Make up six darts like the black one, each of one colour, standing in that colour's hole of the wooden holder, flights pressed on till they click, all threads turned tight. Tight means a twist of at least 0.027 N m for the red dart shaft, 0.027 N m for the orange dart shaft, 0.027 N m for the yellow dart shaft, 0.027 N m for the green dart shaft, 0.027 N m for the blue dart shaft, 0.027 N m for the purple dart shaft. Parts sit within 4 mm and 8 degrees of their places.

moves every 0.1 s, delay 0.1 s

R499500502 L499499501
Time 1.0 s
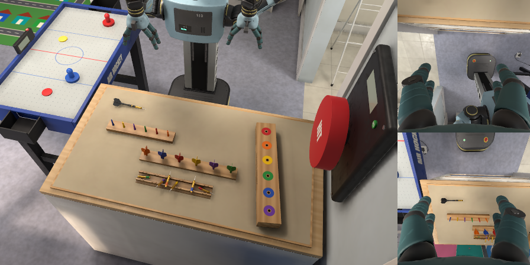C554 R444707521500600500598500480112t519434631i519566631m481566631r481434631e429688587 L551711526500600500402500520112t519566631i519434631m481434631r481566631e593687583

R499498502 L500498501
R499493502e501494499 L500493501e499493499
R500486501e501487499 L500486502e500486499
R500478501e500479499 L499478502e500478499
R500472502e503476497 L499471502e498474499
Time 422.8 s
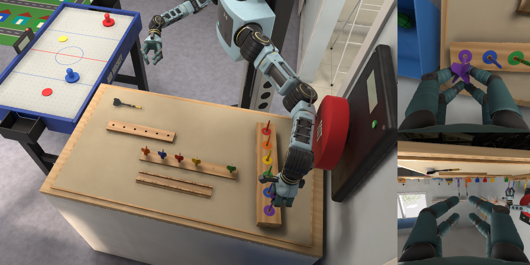C554 R446752545492518402600500492015t518484631i519516631m481516631r481484631e501748655 L569745364495599491520509598000t519505629i519490631m481496630r481505630e591707441

L496508488501571498500e475490488
L494508489500571498500
L493507491500571498500
L492507492500571498500
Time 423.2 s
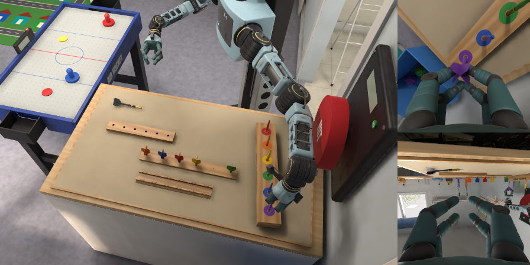C554 R446752545492518402600500492015t518484631i519516631m481516631r481484631e501748655 L567745361490600498586509551000t519505629i519490631m481496630r481505630e583703437

L490507494500571499500
L490507496499571499500
L490507499499571499500
L491507500499571499500
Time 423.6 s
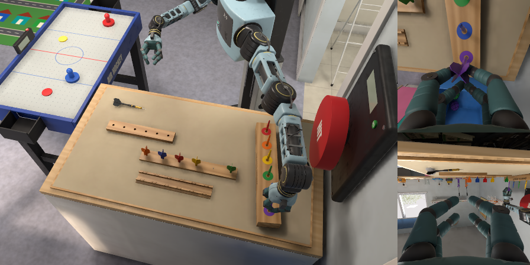C554 R446752545492518402600500492015t518484631i519516631m481516631r481484631e501748655 L563745360493600506595509471000t519504629i519490631m481496630r481505630e569697433

L492507502499571499500
L493507504499571500500
L495507506500572500500
L497506507500568501500
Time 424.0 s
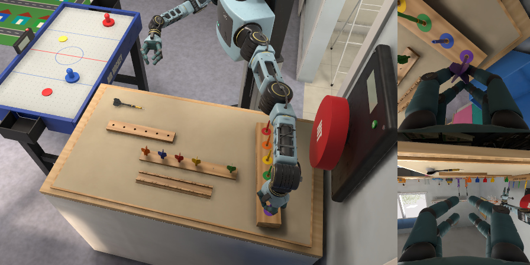C554 R446752545492518402600500492015t518484631i519516631m481516631r481484631e501748655 L560745363501600509533508406000t519504629i519490631m481496630r481505630e569697433

L499503505500548501500
L500499502500526501500
L501498500
hold
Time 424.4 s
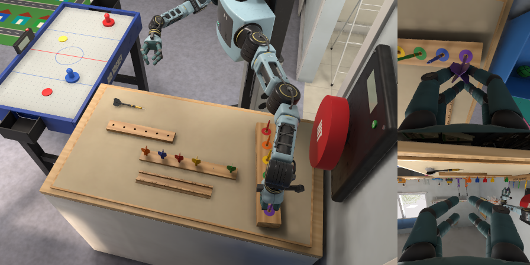C554 R446752544492519402600500492015t518484631i519516631m481516631r481484631e501748655 L559745364505600508492508401000t519504629i519490631m481496630r481505630e573698433

hold
L501499502
hold
hold
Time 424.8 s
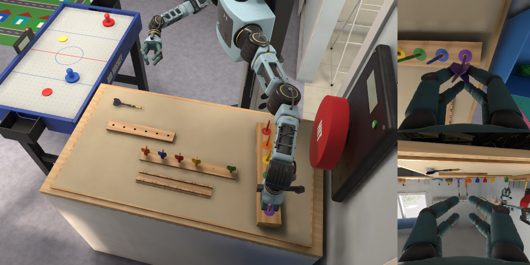C554 R446752544492519402600500492015t518484631i519516631m481516631r481484631e501748655 L559745364505600508491508401000t519504629i519490631m481496630r481505630e573699434

hold
Lt500483490i500528483m500526482r500475483
Lt500501500i500501500m500499500r500499500
Lt500502500i500498500m500498500r500502500
Lt500504500i500496500m500496500r500504500
Lt500507501i500494500m500492500r500507500
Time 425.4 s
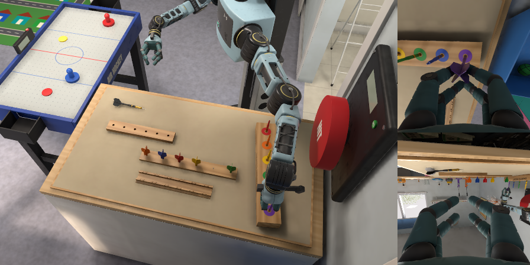C554 R446752544492519402600500492015t518484631i519516631m481516631r481484631e501748655 L559745364505600508491508401003t519507629i519488631m481494631r481507631e574699434

Lt500509501i500494499m500492500r500507500
Lt500508501m500493500
Lt500504501i500501500r500504500
Lt500501501
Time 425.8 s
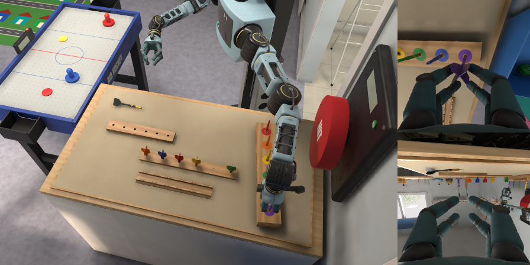C554 R446752544492519402600500492015t518484631i519516631m481516631r481484631e501748655 L559745364505600508491508401018t519515630i519481631m481486631r481514631e574699434

Lm500499500
L501495501
L501488501
L500478501
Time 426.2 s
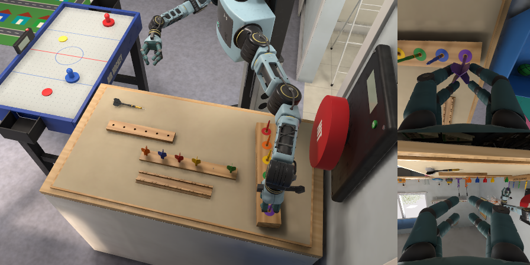C554 R446752544492519402600500492015t518484631i519516631m481516631r481484631e501748655 L559745364504600508491508401017t519516631i519484631m481485631r481516631e574699434

L500468502
L499467503
L498475504
L492487507
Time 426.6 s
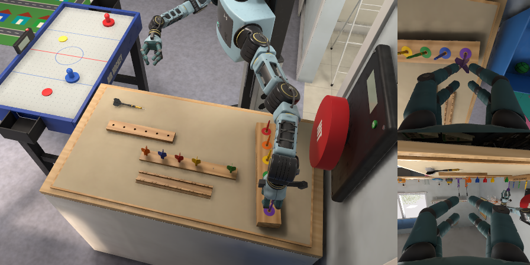C554 R446752544492519402600500492015t518484631i519516631m481516631r481484631e501748655 L559736364504600508491508401016t519516631i519484631m481485631r481516631e571697433

L484497512
L473506521
L463515529
L455523536
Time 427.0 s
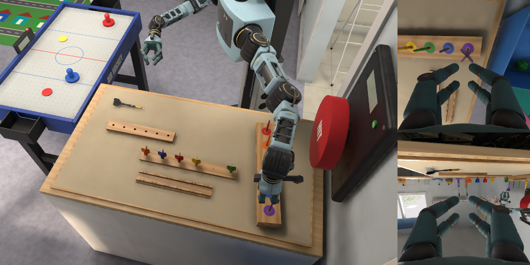C554 R446752544492519402600500492015t518484631i519516631m481516631r481484631e501748655 L554734367505600507491508401016t519516631i519484631m481485631r481516631e574697434

L451527540
L451529540
L453527537
L460523532
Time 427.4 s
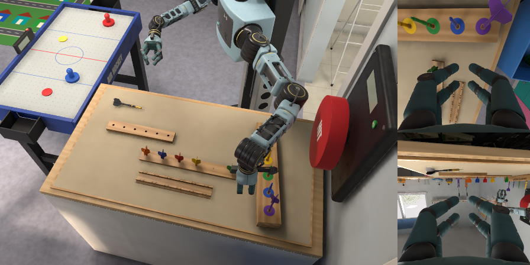C554 R446752544492519402600500492015t518484631i519516631m481516631r481484631e501748655 L538742379506600507491507401016t519516631i519484631m481485631r481516631e581700436

L470517525
L481511516
L490505509
hold
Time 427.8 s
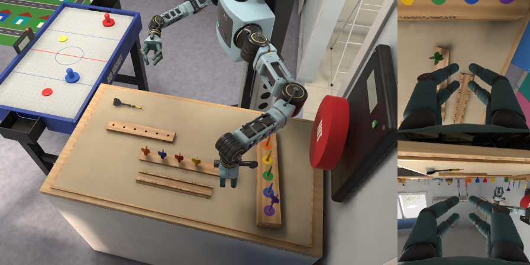C554 R446752544492519402600500492015t518484631i519516631m481516631r481484631e501748655 L527749388505600507491508401016t519516631i519484631m481485631r481516631e580700436

hold
L501499501
hold
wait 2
B503498505
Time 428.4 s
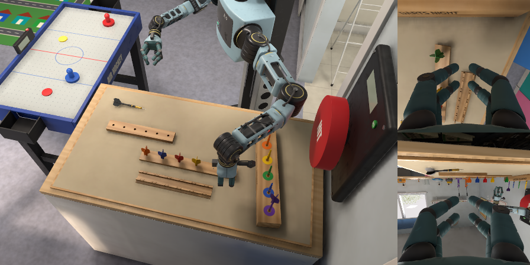C554 R446752544492519402600500492015t518484631i519516631m481516631r481484631e501748655 L526750388505600508491508401016t519516631i519484631m481485631r481516631e580700436

B511492518
B522484536
B532477552
B539473561
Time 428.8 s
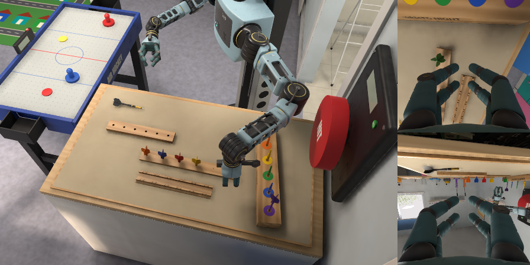C554 R443751540497519402600500497015t518484631i519516631m481516631r481484631e492748654 L531750389504600508496508400016t519516631i519484631m481485631r481516631e582700439

B540473563
B537475558
B529480547
B518487530
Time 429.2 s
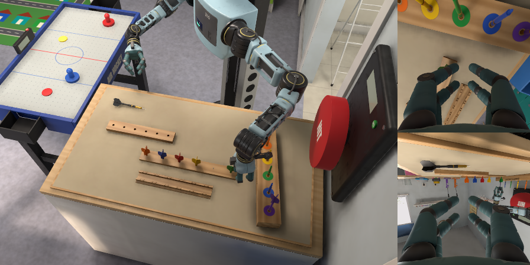C554 R428752526515518403599499515015t518484631i519516631m481516631r481484631e457748646 L541749393503600508514508401016t519516631i519484631m481485631r481516631e584700451

hold
hold
hold
hold
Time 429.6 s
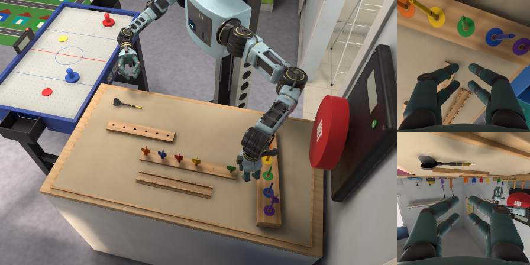C554 R426751521520519404598500520015t518484631i519516631m481516631r481484631e448748643 L546750394502600509519508402016t519516631i519484631m481485631r481516631e585700454

hold
hold
hold
hold
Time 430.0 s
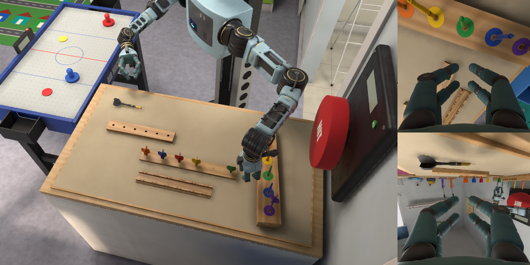C554 R426752521520519404598500520015t518484631i519516631m481516631r481484631e448748643 L546750394502600509519508402016t519516631i519484631m481485631r481516631e585700454

L492498504500498500500t500502500i500498500m500497500r500502500
L479497507499496500500
L460495513498492500500
L445495518498489500500
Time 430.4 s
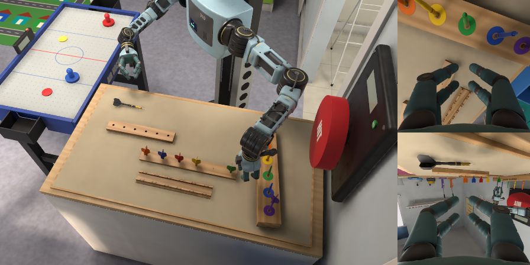C554 R426752521520519404598500520015t518484631i519516631m481516631r481484631e448748643 L543749394502600509521508403019t519518631i519483631m481483631r481517631e584700454

L434496523498487500500
L428498525498486500500
L425501525498485500500
L424503525498484500500
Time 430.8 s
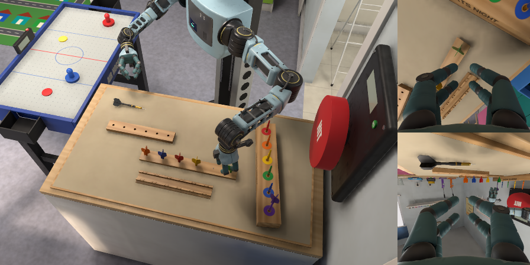C554 R426752521520519404598500520015t518484631i519516631m481516631r481484631e448748643 L523748401502600506534505406020t519518631i519482631m481482631r481518631e578699450

L424506526498484500500
L424508526498484501500
L425510526498485501500e448495487
L426513525497485501500e444495490
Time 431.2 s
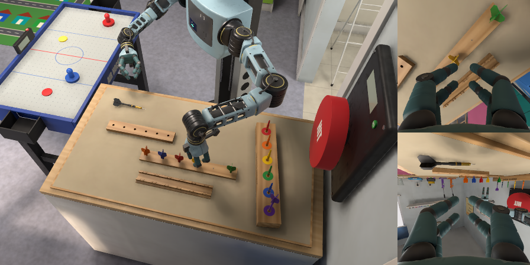C554 R426752521520519404598500520015t518484631i519516631m481516631r481484631e448748643 L497750409502600504551502414020t519518631i519482631m481482631r481518631e563698444

L429515524497485501500
L434516522497486501500
L447514519498489501500
L462511514499492502500
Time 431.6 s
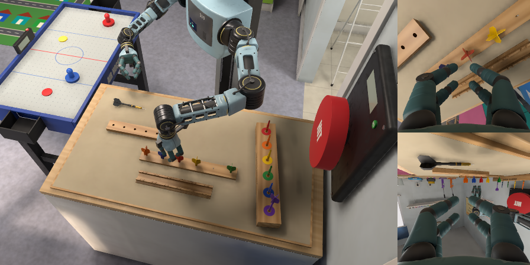C554 R426752521520519404598500520015t518484631i519516631m481516631r481484631e448748643 L472755417501600501566500425020t519518631i519482631m481482631r481518631e544697441

L479506508
hold
hold
hold
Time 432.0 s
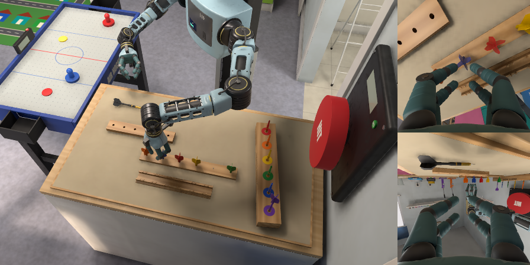C554 R426752521520519404598500520015t518484631i519516631m481516631r481484631e448748643 L462758421500600500571500429020t519518631i519482631m481482631r481518631e536697442

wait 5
L501500500
hold
hold
L501499501
hold
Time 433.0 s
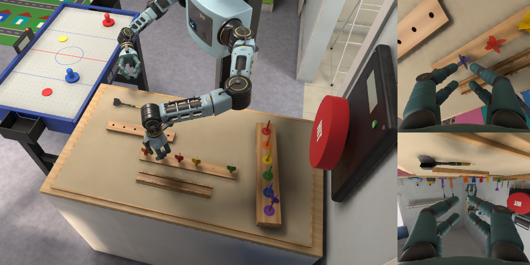C554 R426752521520519404598500520015t518484631i519516631m481516631r481484631e448748643 L462758421500600500571500429020t519518631i519482631m481482631r481518631e536698442

hold
L501503501
L501507501
L501514501499500499500
L500519501
L500522501
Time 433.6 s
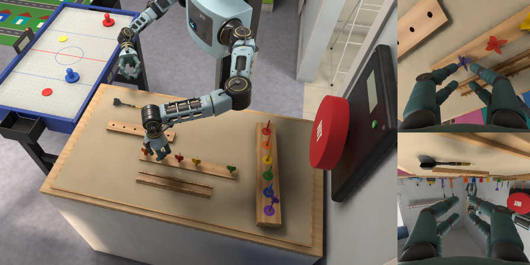C554 R426752521520519404598500520015t518484631i519516631m481516631r481484631e448748643 L462761421500600500571500429020t519518631i519482631m481482631r481518631e536698442

L501521501
L501517501
L501512501
hold
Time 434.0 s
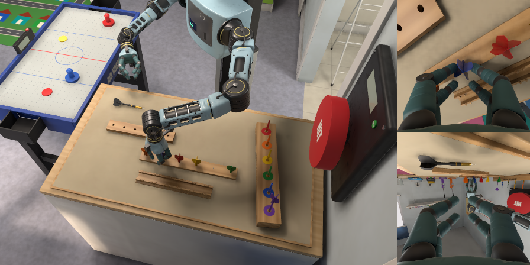C554 R426752521520519404598500520015t518484631i519516631m481516631r481484631e448748643 L462768421501600499571499429020t519518631i519482631m481482631r481518631e535701442

hold
hold
hold
Lt500495500i500505500m500504500r500496500
hold
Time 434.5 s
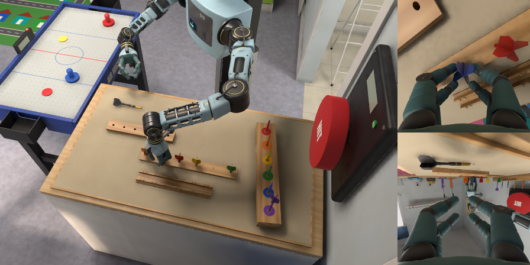C554 R426752521520519404598500520015t518484631i519516631m481516631r481484631e448748643 L462770421501600499571499429020t519518631i519482631m481482631r481518631e535701442

Lt500495500i500505500m500504500
Lt500495500i500505500m500504500r500496500
L501500501t500495500i500505500m500504500r500496500
Lt500495500i500505500m500504500r500496500
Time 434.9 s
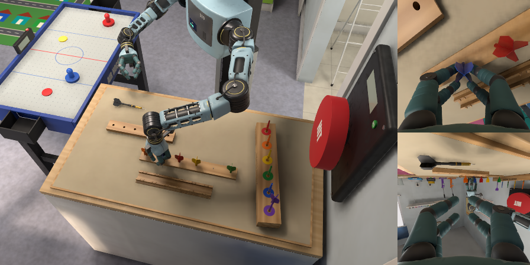C554 R426752521520519404598500520015t518484631i519516631m481516631r481484631e448748643 L462770421501600499571499429008t519512631i519488631m481486631r481513631e535701442

Lt500500499i500500499m500504500r500496500
Li500500499m500504500r500496500
Lt500501499m500504500r500496500
Lm500504500r500496500
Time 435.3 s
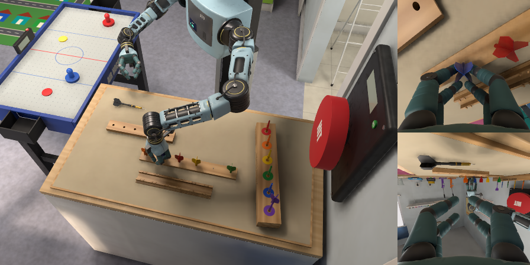C554 R426752521520519404598500520015t518484631i519516631m481516631r481484631e448748643 L462770421501600499571499429007t519511631i519488631m481491631r481509631e535702442

Lm500504500r500496500
Lt500488495i500519491m500518491r500483491
Lt500476486i500536476m500534475r500466475
Lt500468477i500544460m500542458r500458458
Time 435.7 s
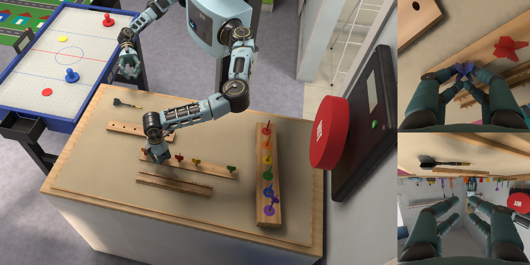C554 R426752521520519404598500520015t518484631i519516631m481516631r481484631e448748643 L462770421501600499571499429003t519509630i519490630m481494631r481505630e535702442

Lt500470478i500543461r500459459
Lm500541459r500459459
L500495501t500471480
L500489501
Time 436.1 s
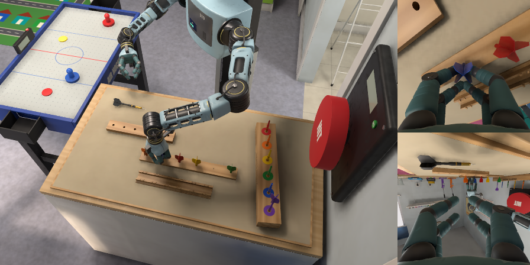C554 R426752521520519404598500520015t518484631i519516631m481516631r481484631e448748643 L462770421501600499571499429000t519507629i519492630m481496630r481504630e535702442

L502485499500497500500
L505485496500492500500
L512485488499480500500e507493498
L521483479498465501500e514491499
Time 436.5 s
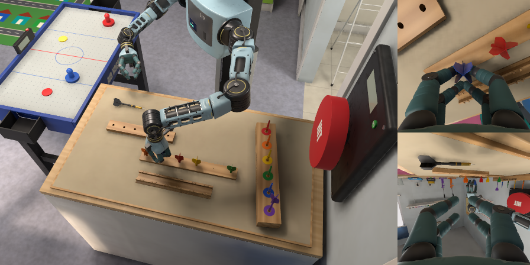C554 R426752521520519404598500520015t518484631i519516631m481516631r481484631e448748643 L463766420501600499574499433000t519507629i519492630m481496630r481504630e536700442

L529481471497451501500
L536479466497441501500
L540479465497436501500
L543479466497433502500
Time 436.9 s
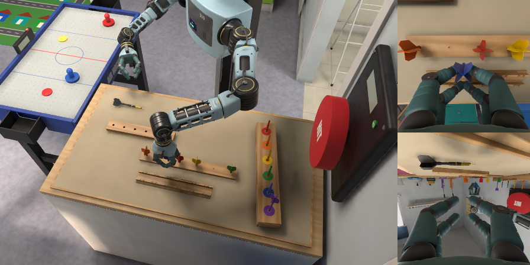C554 R426752521520519404598500520015t518484631i519516631m481516631r481484631e448748643 L473759410501600497599499485000t519507629i519492630m481496630r481504630e542698441

L545480468497432502500
L546481470498432502500e524495503
L547481473498432503500e525495503
L548482475498432503500
